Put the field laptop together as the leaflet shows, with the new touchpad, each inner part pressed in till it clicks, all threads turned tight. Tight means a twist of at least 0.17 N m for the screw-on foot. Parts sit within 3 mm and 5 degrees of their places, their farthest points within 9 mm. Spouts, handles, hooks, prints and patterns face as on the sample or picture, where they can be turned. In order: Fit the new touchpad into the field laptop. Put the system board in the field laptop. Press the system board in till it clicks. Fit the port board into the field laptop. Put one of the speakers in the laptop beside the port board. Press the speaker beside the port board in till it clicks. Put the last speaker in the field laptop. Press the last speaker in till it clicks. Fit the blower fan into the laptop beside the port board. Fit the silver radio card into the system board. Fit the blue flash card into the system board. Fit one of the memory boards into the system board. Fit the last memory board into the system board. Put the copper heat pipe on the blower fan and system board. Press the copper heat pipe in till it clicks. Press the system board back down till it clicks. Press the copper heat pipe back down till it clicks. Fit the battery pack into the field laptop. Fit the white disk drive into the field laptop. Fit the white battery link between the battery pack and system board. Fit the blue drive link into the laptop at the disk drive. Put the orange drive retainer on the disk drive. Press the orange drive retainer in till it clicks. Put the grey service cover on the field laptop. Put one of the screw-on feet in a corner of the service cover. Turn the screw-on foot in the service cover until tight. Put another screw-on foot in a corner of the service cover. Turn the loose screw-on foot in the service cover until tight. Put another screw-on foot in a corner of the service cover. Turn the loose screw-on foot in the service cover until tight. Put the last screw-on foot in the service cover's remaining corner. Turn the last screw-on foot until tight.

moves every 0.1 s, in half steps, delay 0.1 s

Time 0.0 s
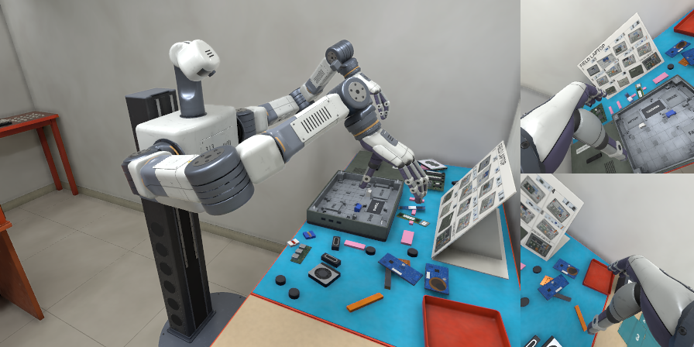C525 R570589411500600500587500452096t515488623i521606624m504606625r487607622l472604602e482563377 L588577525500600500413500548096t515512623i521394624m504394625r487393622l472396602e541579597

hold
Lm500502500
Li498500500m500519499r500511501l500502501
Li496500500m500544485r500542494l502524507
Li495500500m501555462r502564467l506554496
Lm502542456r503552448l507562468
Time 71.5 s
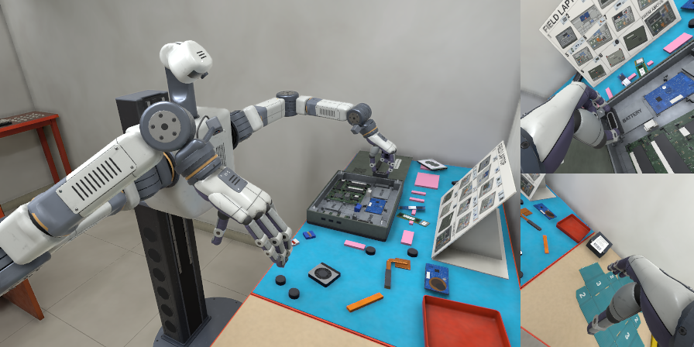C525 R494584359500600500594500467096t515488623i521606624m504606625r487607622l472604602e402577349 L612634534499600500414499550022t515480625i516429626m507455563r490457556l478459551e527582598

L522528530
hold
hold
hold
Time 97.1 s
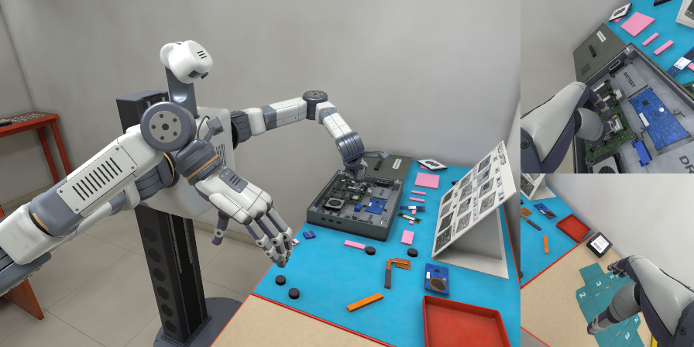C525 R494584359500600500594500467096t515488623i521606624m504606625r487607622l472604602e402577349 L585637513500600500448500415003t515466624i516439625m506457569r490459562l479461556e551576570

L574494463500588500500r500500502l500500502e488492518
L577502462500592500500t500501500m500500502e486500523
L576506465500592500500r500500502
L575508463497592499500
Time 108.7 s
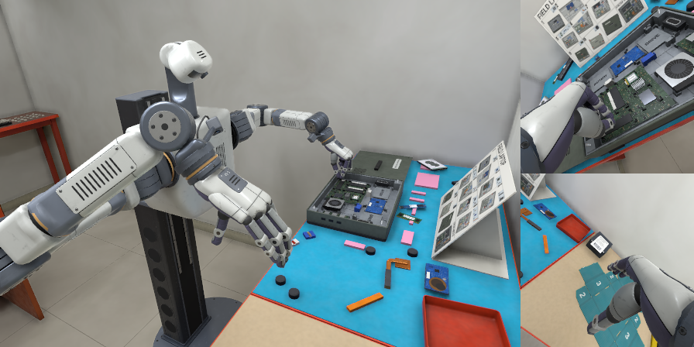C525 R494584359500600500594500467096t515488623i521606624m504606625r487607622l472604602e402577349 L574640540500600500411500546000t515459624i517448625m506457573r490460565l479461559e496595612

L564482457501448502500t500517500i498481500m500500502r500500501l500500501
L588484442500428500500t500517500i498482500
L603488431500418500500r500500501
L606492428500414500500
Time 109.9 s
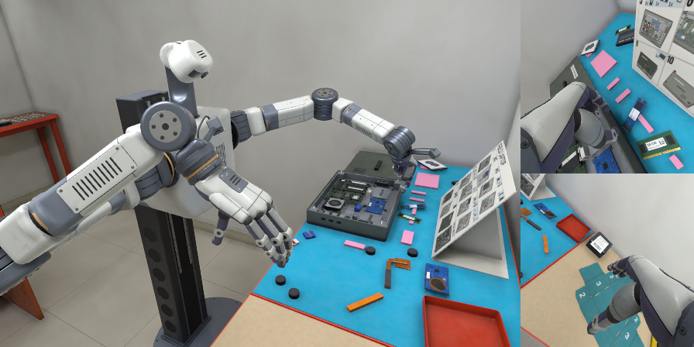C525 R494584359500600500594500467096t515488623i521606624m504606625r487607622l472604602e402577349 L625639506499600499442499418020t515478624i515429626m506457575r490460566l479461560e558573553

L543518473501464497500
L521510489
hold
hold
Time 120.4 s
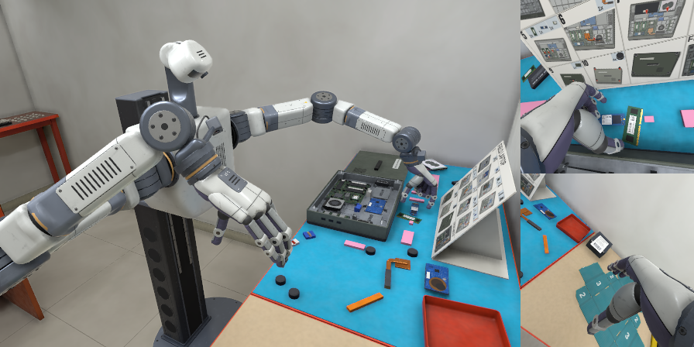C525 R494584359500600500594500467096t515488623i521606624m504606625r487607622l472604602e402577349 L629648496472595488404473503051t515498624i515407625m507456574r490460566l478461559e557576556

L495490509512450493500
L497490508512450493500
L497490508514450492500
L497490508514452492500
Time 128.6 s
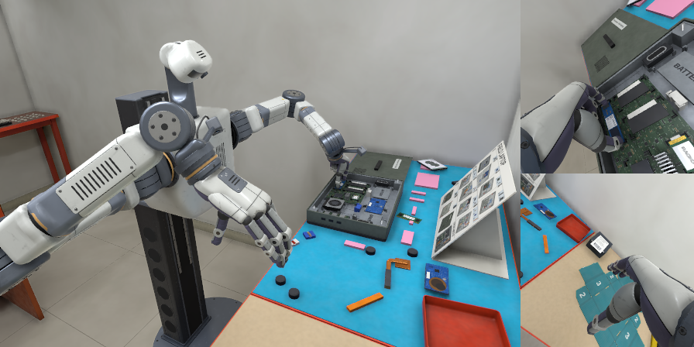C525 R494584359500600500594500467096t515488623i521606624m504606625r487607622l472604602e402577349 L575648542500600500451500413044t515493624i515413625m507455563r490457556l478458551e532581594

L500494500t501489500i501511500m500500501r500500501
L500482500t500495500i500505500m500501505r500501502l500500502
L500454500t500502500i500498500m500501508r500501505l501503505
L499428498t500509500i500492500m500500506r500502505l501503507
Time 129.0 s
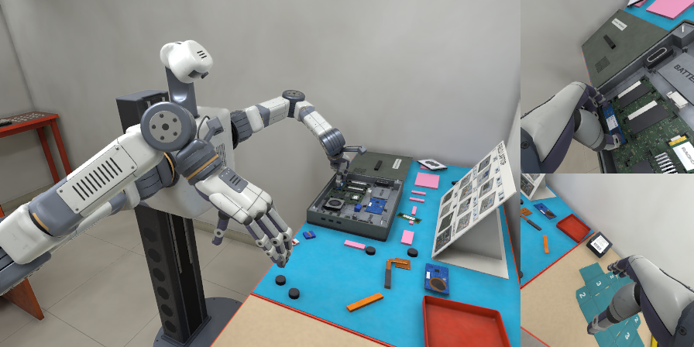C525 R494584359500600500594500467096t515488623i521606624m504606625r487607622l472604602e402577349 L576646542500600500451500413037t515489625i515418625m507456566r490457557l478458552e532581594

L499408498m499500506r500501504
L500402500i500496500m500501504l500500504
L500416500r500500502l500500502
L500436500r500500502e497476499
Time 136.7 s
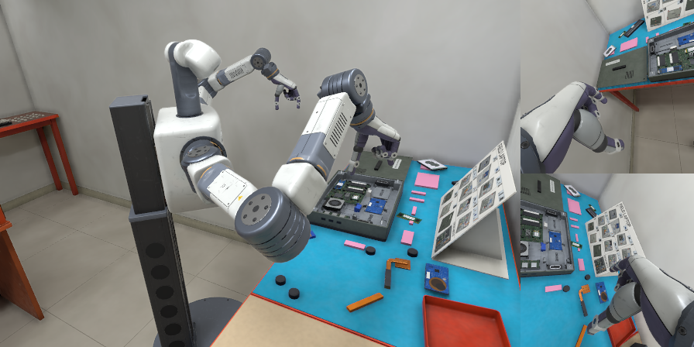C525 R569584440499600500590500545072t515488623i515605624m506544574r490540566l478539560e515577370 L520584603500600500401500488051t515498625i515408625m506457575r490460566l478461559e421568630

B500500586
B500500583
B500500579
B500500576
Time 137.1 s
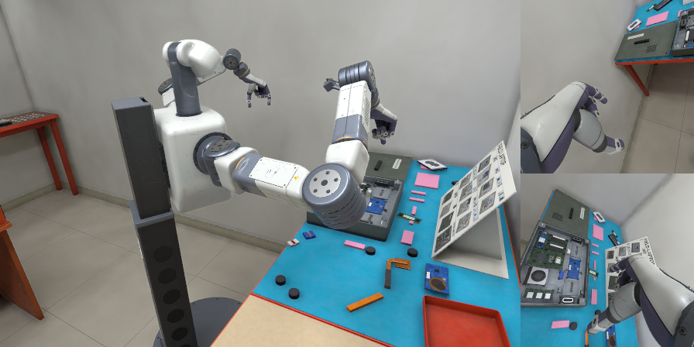C525 R577584474500600500576500565072t515488623i515605624m506544574r490540566l478539560e542577393 L490584621500600500407500464051t515498625i515408625m506457575r490460566l478461559e388568623

B500500571
B500500567
B500500562
B500500556
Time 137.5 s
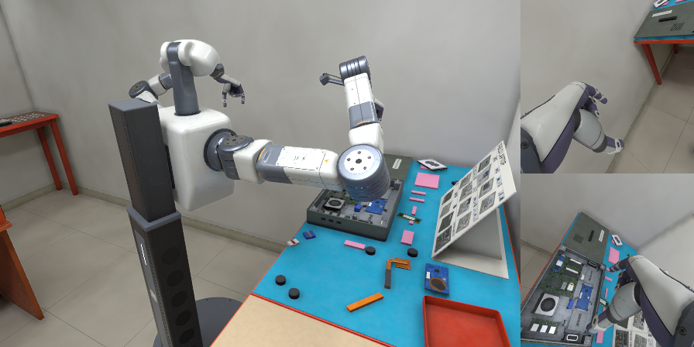C525 R577584504500600500561500579072t515488623i515605624m506544574r490540566l478539560e558577416 L462584629500600500416500446051t515498625i515408625m506457575r490460566l478461559e362568611

B500500550
B500500542
B500500536
B500500529
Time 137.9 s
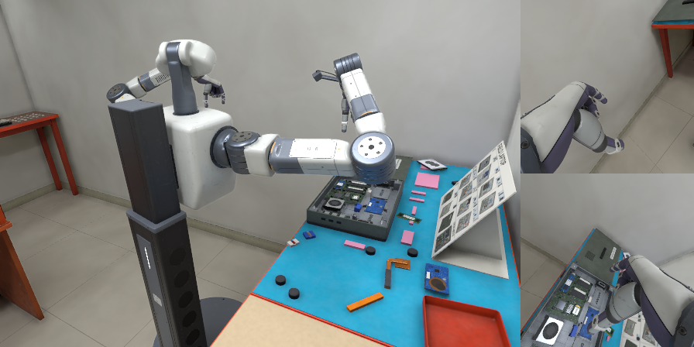C525 R573584523500600500550500587072t515488623i515605624m506544574r490540566l478539560e567577432 L442584631500600500424500435051t515498625i515408625m506457575r490460566l478461559e347568601

B500500521
B500500513
B500500506
hold
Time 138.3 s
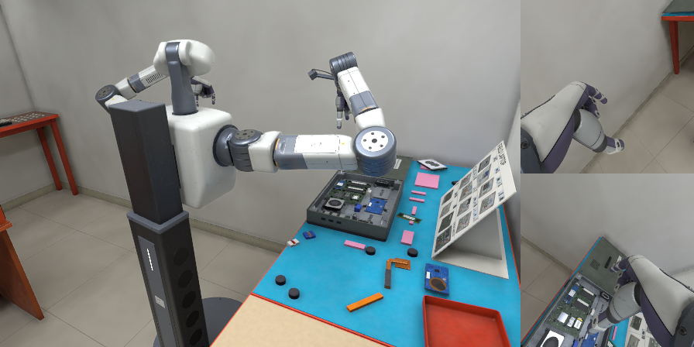C525 R571584531500600500545500590072t515488623i515605624m506544574r490540566l478539560e569577438 L434584632500600500428500431051t515498625i515408625m506457575r490460566l478461559e342568597

hold
hold
hold
hold
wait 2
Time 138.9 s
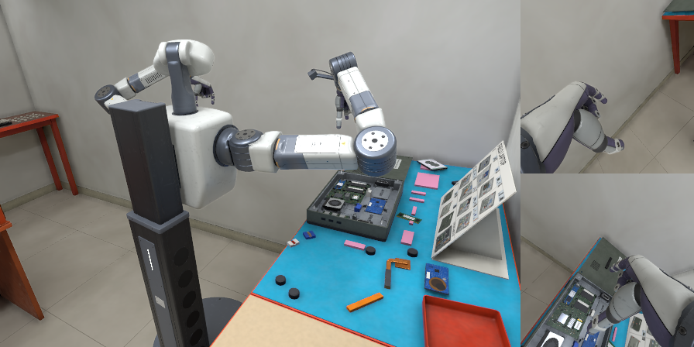C525 R571584531500600500545500590072t515488623i515605624m506544574r490540566l478539560e569577438 L434584632500600500428500431051t515498625i515408625m506457575r490460566l478461559e342568597

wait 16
R498500501
R495502502502500504500
R490502507505500511500
R482504510509500516500
R476502515512500523500
R469502518515500529500
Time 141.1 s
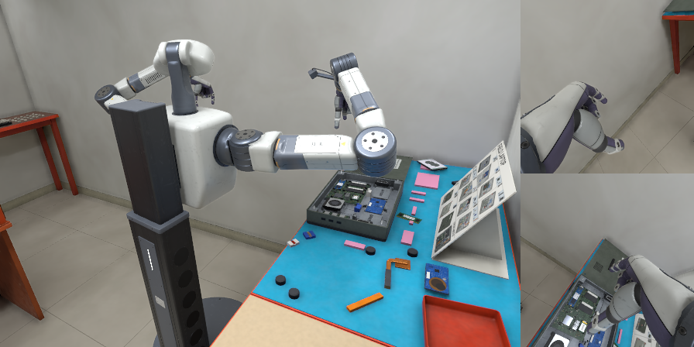C525 R569584532494600503545500590072t515488623i515605624m506544574r490540566l478539560e569578438 L434584632500600500428500431051t515498625i515408625m506457575r490460566l478461559e342568597

R463498520516502537500e494500485
R458494523519504544500
R451488523522506551500
R450480526526508559500
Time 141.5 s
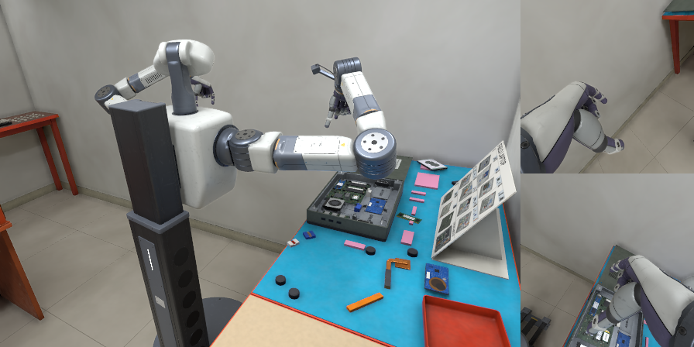C525 R561584536472595513545501589072t515488623i515605624m506544574r490540566l478539560e568578436 L434584632500600500428500431051t515498625i515408625m506457575r490460566l478461559e342568597

R452470525526510565500
R458456525527514576500
R468444523527518582500e484506474
R481432521529522590500e483504470
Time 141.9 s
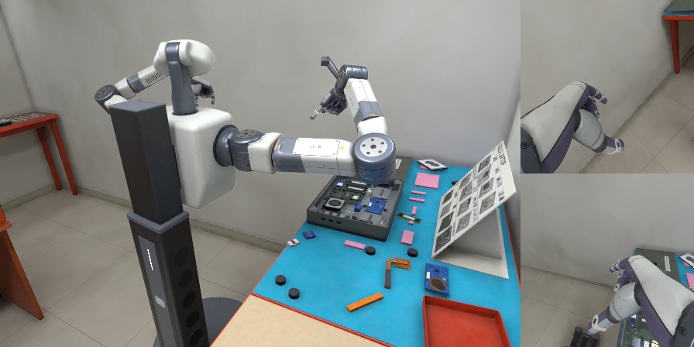C525 R550577542437572530550507587072t515488623i515605624m506544574r490540566l478539560e567580432 L434584632500600500428500431051t515498625i515408625m506457575r490460566l478461559e342568597

R500424520529526596500e483506470
R524418516526530604500e483508470
R552416508525532611500
R581420501525536618500
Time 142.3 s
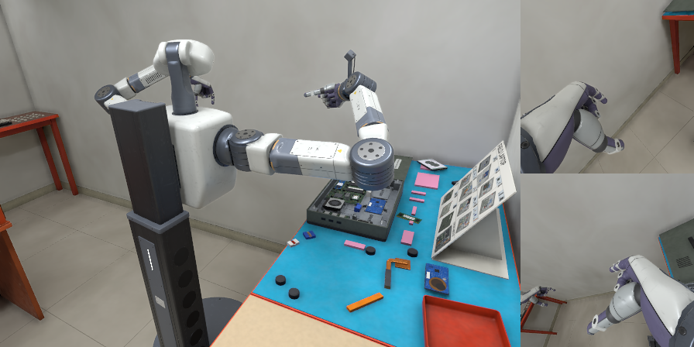C525 R549561547416516552554525580072t515488623i515605624m506544574r490540566l478539560e564581427 L434584632500600500428500431051t515498625i515408625m506457575r490460566l478461559e342568597

R612432492525540622500
R640452480525542627500
R662480466525544631500e478514470
R682514451525548637500e477518468 Le501504502
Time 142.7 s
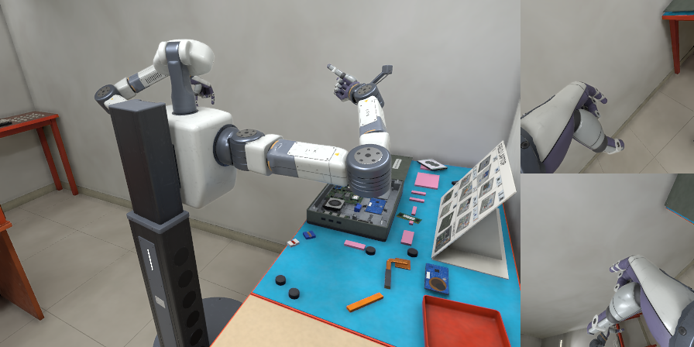C525 R574544546456441567538556574072t515488623i515605624m506544574r490540566l478539560e559583419 L434584632500600500428500431051t515498625i515408625m506457575r490460566l478461559e342568597

R690552435525552637500
R682590418525554637500
R650604408530544639500
R600582408548526639500
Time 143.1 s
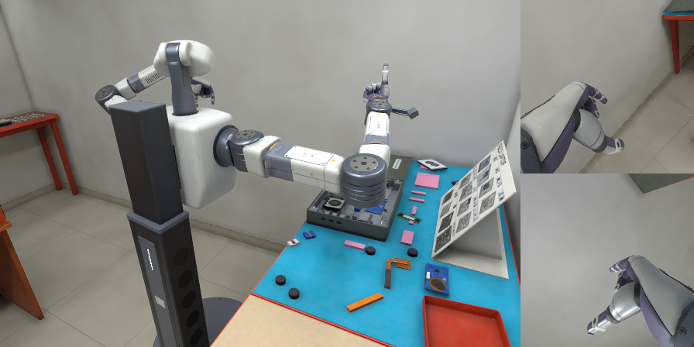C525 R613555532543430556506564576072t515488623i515605624m506544574r490540566l478539560e554587413 L434584632500600500428500431051t515498625i515408625m506457575r490460566l478461559e342568597

R555556417564512636500
R524544430575504631500e467526471
R507546442577502630500e473530477
R495548454578500628500e473532479
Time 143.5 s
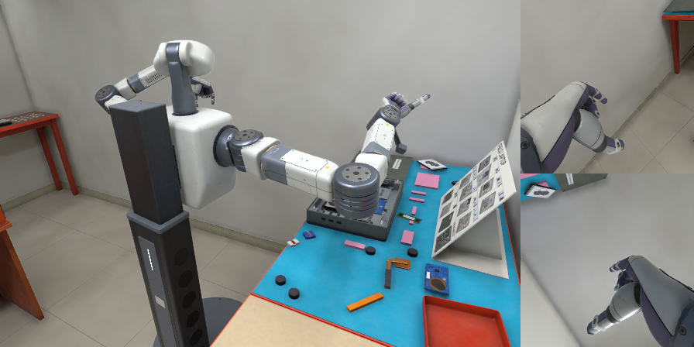C525 R625568516592477531473516595072t515488623i515605624m506544574r490540566l478539560e548591408 L434583632500600500428500431051t515498625i515408625m506457575r490460566l478461559e342567597

R484550463576498624500e471536478
R479546472570500616500e476532484
R500564474547510602500e489526496
R526588469518520590500e509514511
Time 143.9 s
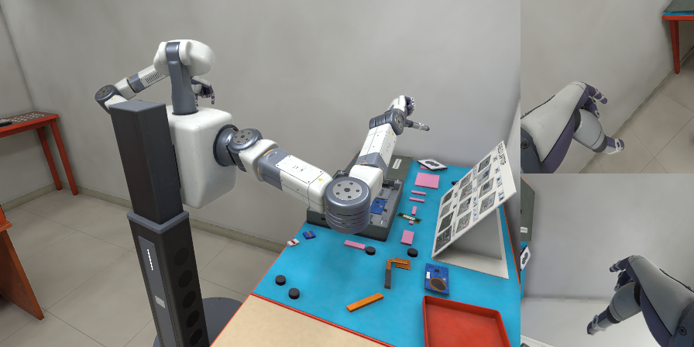C525 R623580509586538534487451586072t515488623i515605624m506544574r490540566l478539560e544597405 L434583632500600500428500431051t515498625i515408625m506457575r490460566l478461559e342568597

R539600465495526579500e518508516
R534598463489528575500e521506519
R521588463490528568500e522500521
R510576463490526561500e518500516
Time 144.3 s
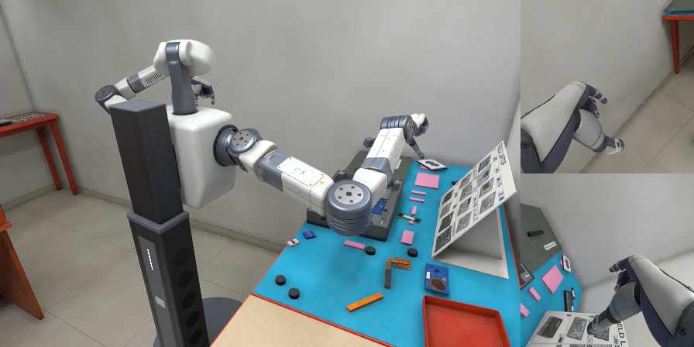C525 R627598503563574524523453585072t515488623i515605624m506544574r490540566l478539560e547598407 L434584632500600500428500431051t515498625i515408625m506457575r490460566l478461559e342568597

R501566462490526557500e515498513
R496556467490524552500e515500515
R493548468492522547500e515496515
R492538471491520539500e511496510
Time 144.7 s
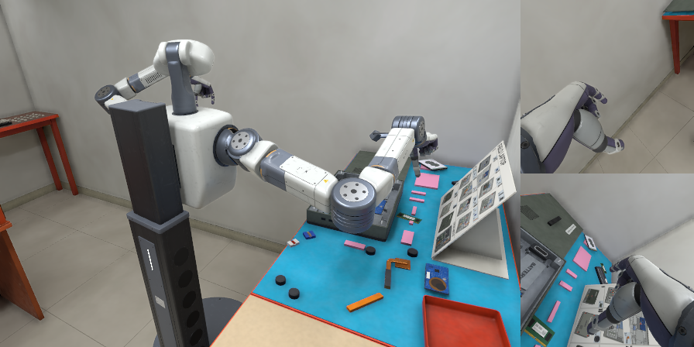C525 R627613495532594510552474581072t515488623i515605624m506544574r490540566l478539560e550598410 L434583632500600500428500431051t515498625i515408625m506457575r490460566l478461559e342568597

R489530474491518534500e511496510
R489524479493516529500e508498508
R491518484494512522500e508498508
R493514488495508518500
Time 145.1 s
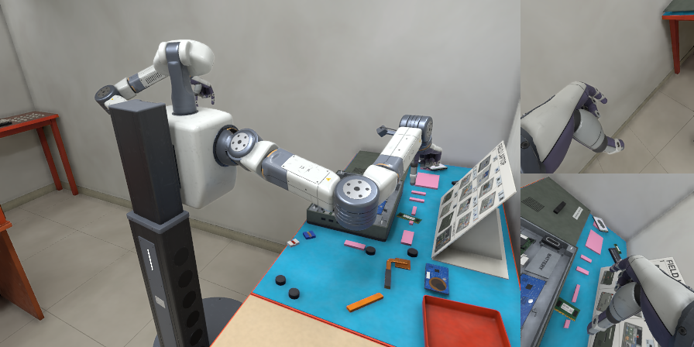C525 R624620489507600502567493574072t515488623i515605624m506544574r490540566l478539560e552597412 L434584632500600500428500431051t515498625i515408625m506457575r490460566l478461559e342568597

R494508492497506512500
R498504495
hold
hold
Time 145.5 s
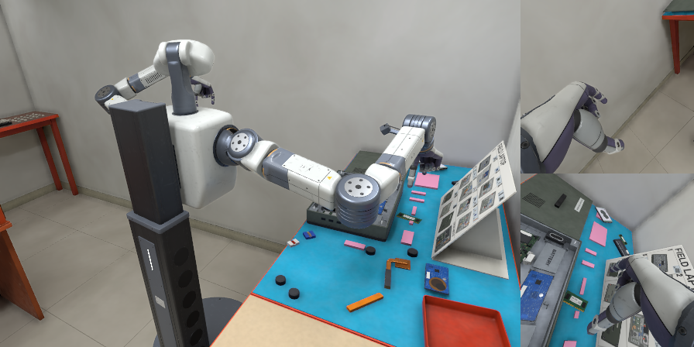C525 R623621488500600500570500572072t515488623i515605624m506544574r490540566l478539560e553597413 L434584632500600500428500431051t515498625i515408625m506457575r490460566l478461559e342568597

R500500500
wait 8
R500524500t500505502i500490502
R500550500t500512502i500483502
R500584500t500511501i500484501e487516490
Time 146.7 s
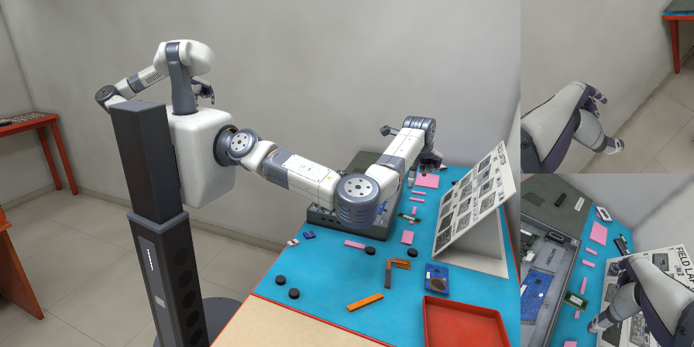C525 R623624488500600500570500572066t515490624i515600625m506544574r490540566l478539560e552597413 L434584632500600500428500431051t515498625i515408625m506457575r490460566l478461559e342568597

R500600500t500512500i500489500e487516490
R498594501t500509500i500489500e490508491
R497574499498500501500t500511500i500488500e495494493
R498540501t500511500i500489500e498490496
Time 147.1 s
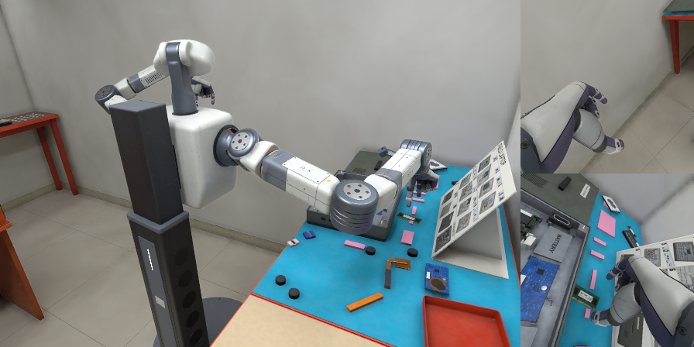C525 R623643488500600500570500572041t515506625i515580626m506544574r490540566l478539560e550599411 L434584632500600500428500431051t515498625i515408625m506457575r490460566l478461559e342568597

R500516500t500510500i500488500
Rt500510500i500488500
Rt500509500i500494500
Rt500510500i500495500
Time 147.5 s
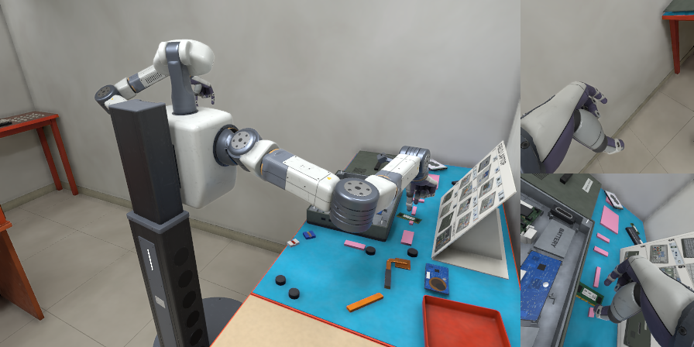C525 R623645488500600499570501572021t515519625i515567626m506543574r490540566l478539560e550598411 L434584632500600500428500431051t515498625i515408625m506457575r490460566l478461559e342568597

Ri500498500
Rt501511497i502486496m500500499r500500499l501501499
Rt500505500i500499500m499500500r500500501l501500500
R497506503t500512497i501489497m500500499r500500499l500500499
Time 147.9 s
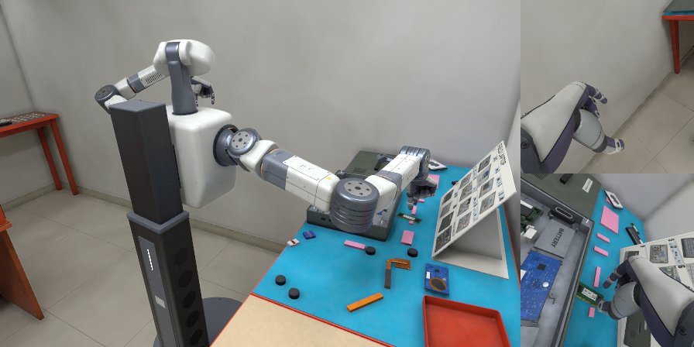C525 R623645488500600499570501572008t516529624i516559624m506543574r490540565l479539559e550598411 L434584632500600500428500431051t515498625i515408625m506457575r490460566l478461559e342568597

R495518509503500501500t499499501i499506502m500500501r500500501l500500501e502490499
R489534516i499505501e504476498
R486546519502502499500e508476503
R486546517e509478505
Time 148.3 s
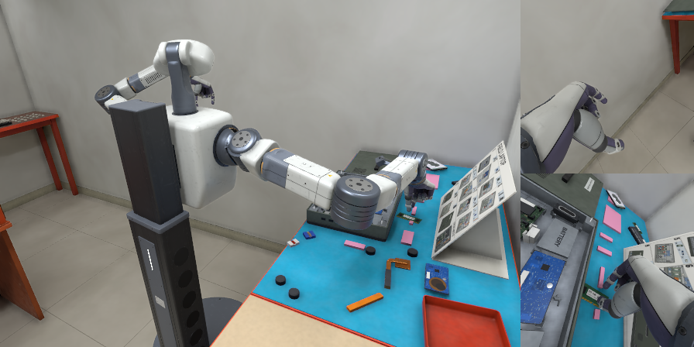C525 R621649490500600500570500572008t515530624i515563625m506544575r490540566l479539560e550596410 L434584632500600500428500431051t515498625i515408625m506457575r490460566l478461559e342568597

R491538510e506484504
R497524503e507490506
R500516500e503490501
R500510500
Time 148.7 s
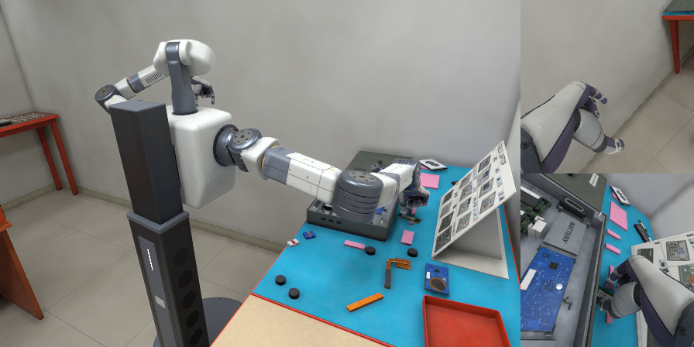C525 R620656491500600500570500571010t515529624i515564626m506544575r490540566l479539560e552592411 L434584632500600500428500431051t515498625i515408625m506457575r490460566l478461559e342568597

hold
hold
hold
R500494500
R500488500t501500500
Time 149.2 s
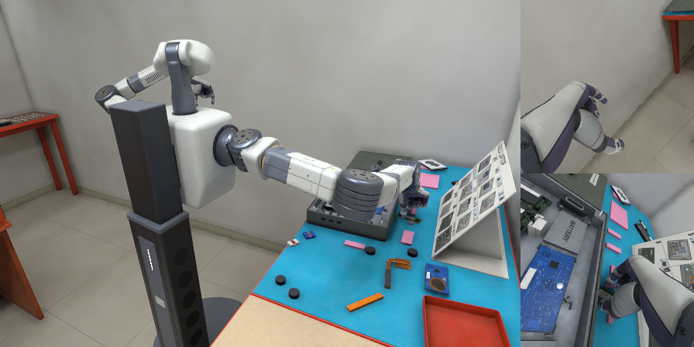C525 R620656492500600500570500571010t515529624i515564626m506544575r490540566l479539560e552592411 L434584632500600500428500431051t515498625i515408625m506457575r490460566l478461559e342568597

R499484498
R499488498
R499498498
R499512498
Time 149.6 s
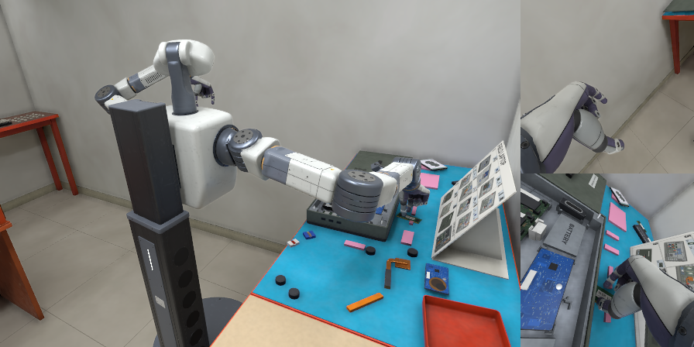C525 R620654491500600501570500571010t515529624i515564626m506544575r490540566l479539560e551592411 L434584632500600500428500431051t515498625i515408625m506457575r490460566l478461559e342568597

R501518497
R502514499
hold
hold
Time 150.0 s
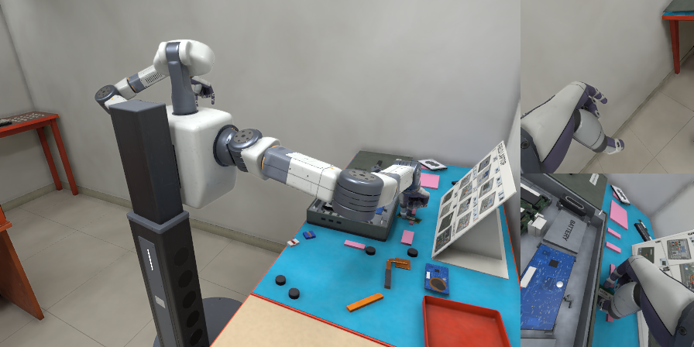C525 R620656491500600500570500571010t515529624i515564626m506544575r490540566l479539560e552592411 L434584632500600500428500431051t515498625i515408625m506457575r490460566l478461559e342568597

R500494500
R500486500
R500484500
R498488501
R498500501
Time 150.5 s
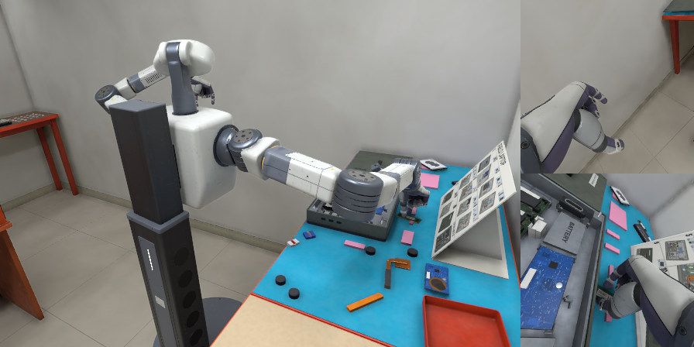C525 R620654491500600500570500571010t515529624i515564626m506544575r490540566l479539560e551592411 L434584632500600500428500431051t515498625i515408625m506457575r490460566l478461559e342568597

R500512500
R502516499
R502514499
R500508500
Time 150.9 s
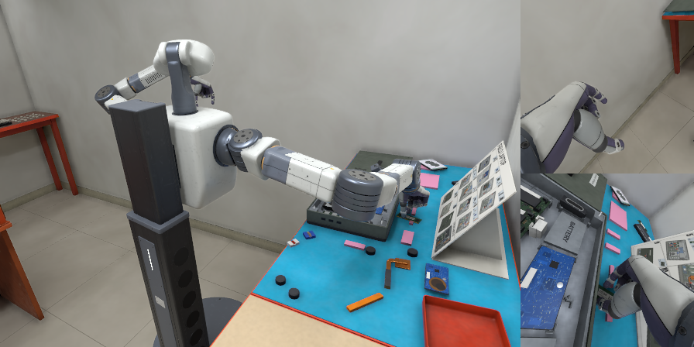C525 R620656491500600500570500571010t515529624i515564626m506544575r490540566l479539560e552592411 L434584632500600500428500431051t515498625i515408625m506457575r490460566l478461559e342568597

hold
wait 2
Rt500504500i501495500
hold
Rt500504500i501494500
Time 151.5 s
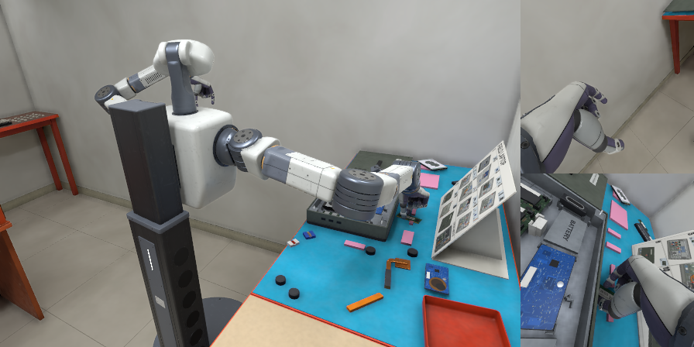C525 R620656491500600500570500571009t515530624i516563626m506544575r490540566l479539560e552591411 L434584632500600500428500431051t515498625i515408625m506457575r490460566l478461559e342568597

Rt500505500i500493500
Rt500501500i500497499
Rt501506498i501493497m500500499r500500499l500500499
Rt501510497i502490496m500500497r500500497l500500497
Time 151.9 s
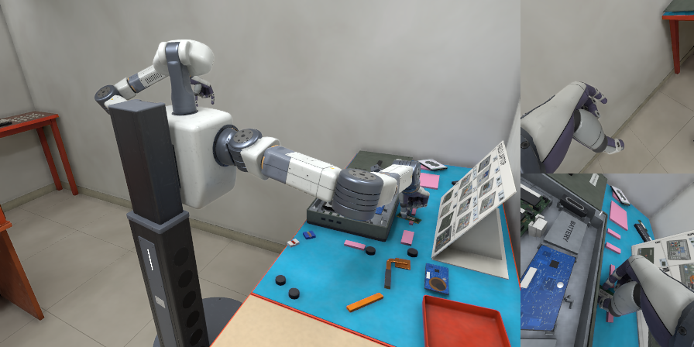C525 R620656491500600501570499571006t515531625i515560626m506544575r490540566l479539560e552591411 L434584632500600500428500431051t515498625i515408625m506457575r490460566l478461559e342568597

Rt501513496i502487496l501500497
Rm500500497r500500497
Rm500500497r500500497l501501497
Rm500500497r500500497
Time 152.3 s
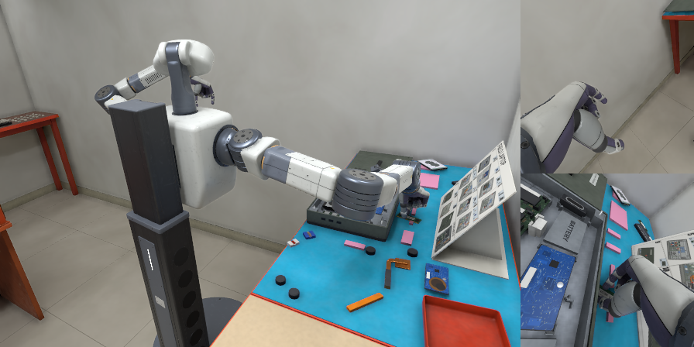C525 R620656491500600501570499571006t515531625i516560626m506544572r490540563l479539557e552591411 L434584632500600500428500431051t515498625i515408625m506457575r490460566l478461559e342568597

Rm500500497r500500497
Rm500500497r500500497l500500498
hold
Rm500500497r500501497l500500498
hold
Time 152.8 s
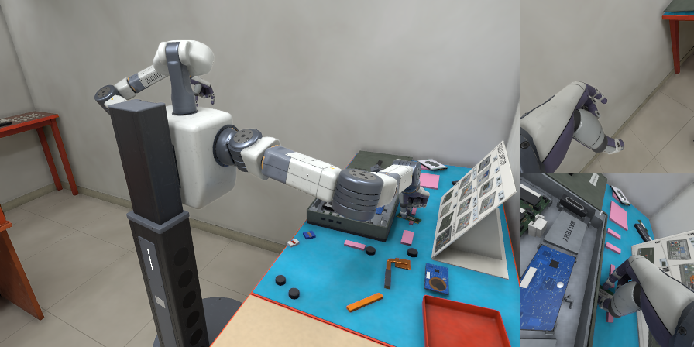C525 R620656491500600501570499571007t515531625i516560626m506544566r490540558l479540553e552591411 L434584632500600500428500431051t515498625i515408625m506457575r490460566l478461559e342568597

Rm500500497l500501498
hold
Rm500501498r499501499
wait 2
R500498500m500500499r500502499l500501499
R500488500
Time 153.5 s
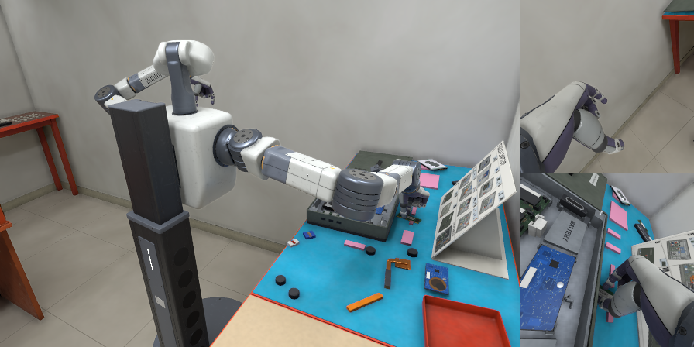C525 R620656491500600501570499571007t515531625i516560626m506545563r490542556l478541551e552591411 L434584632500600500428500431051t515498625i515408625m506457575r490460566l478461559e342568597

R504462505500490500500
R511438510500476500500
R524434525500450500500
R533448536499428503500
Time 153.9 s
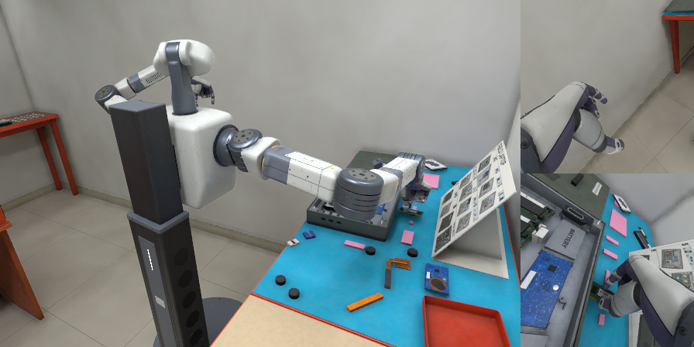C525 R622647493500600500559500581007t515531625i516560626m507545563r490543556l478542550e553590413 L434584632500600500428500431051t515498625i515408625m506457575r490460566l478461559e342568597

R536462543498412501500
R532470543500406500500
R523476542502404499500
R514478542502404499500
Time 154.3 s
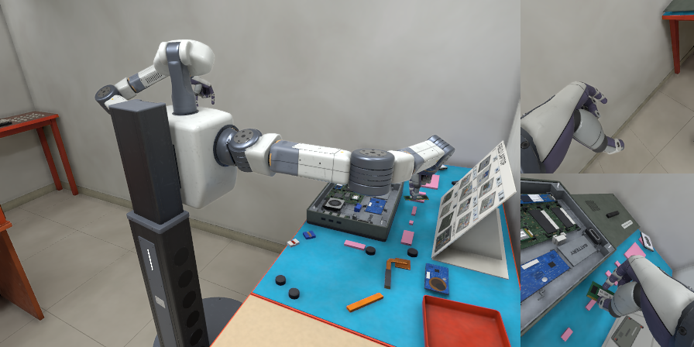C525 R628640501499600499503501600007t515531625i516560626m507545563r490543556l478542550e566582430 L434584632500600500428500431051t515498625i515408625m506457575r490460566l478461559e342568597

R505480541502404499500
R499484542500404500500
R491488539500406500500
R484490538500404500500
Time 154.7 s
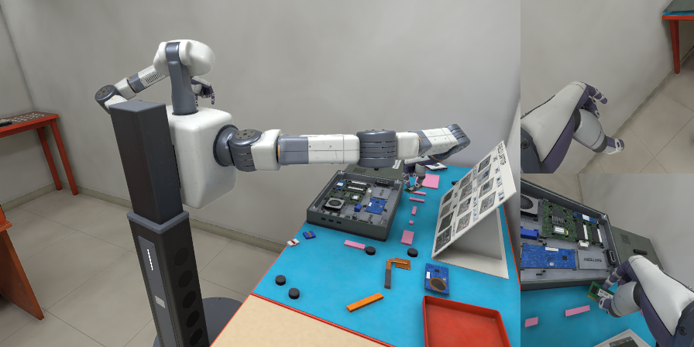C525 R628637508500600500450500586007t515531625i516560626m507545563r490543556l478542550e572579448 L434584632500600500428500431051t515498625i515408625m506457575r490460566l478461559e342568597

R476492535500404500500
R468494536498404501500
R458496534498406501500
R451496532498406501500e493488558
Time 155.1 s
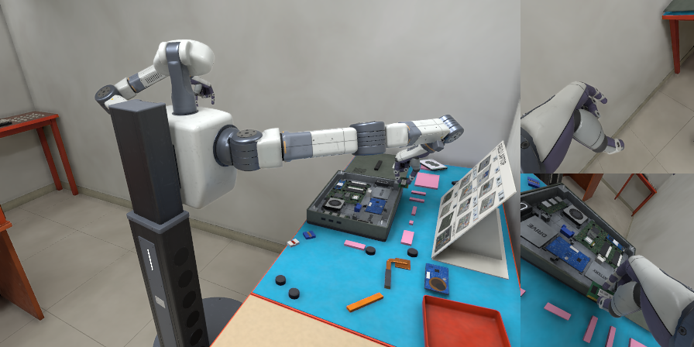C525 R622636516499600500405499533007t515531625i516560626m507545563r490543556l478542550e575581478 L434584632500600500428500431051t515498625i515408625m506457575r490460566l478461559e342568597

R443498529500406500500e495474524 Le497500499
R437500530500406500500e495470504
R427506528497406499500e499474494
R421502530500406500500e499470487
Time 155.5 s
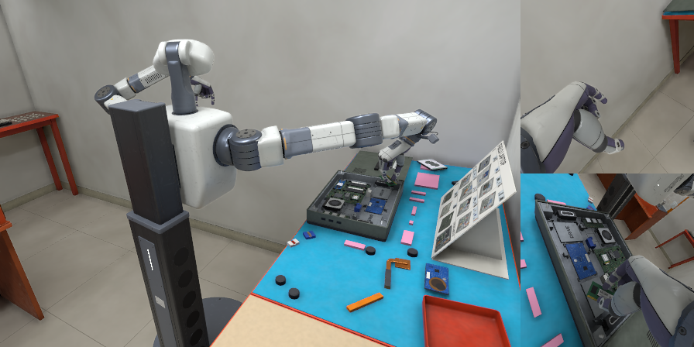C525 R611636521500600500402500478007t515531625i516560626m507545563r490543556l478542550e574578481 L434584632500600500428500431051t515498625i515408625m506457575r490460566l478461559e342568597

R412510528500406500500e499472487
R408516525500408500500e498472496
R416520522498422501500e496476500
R432522519501440502500
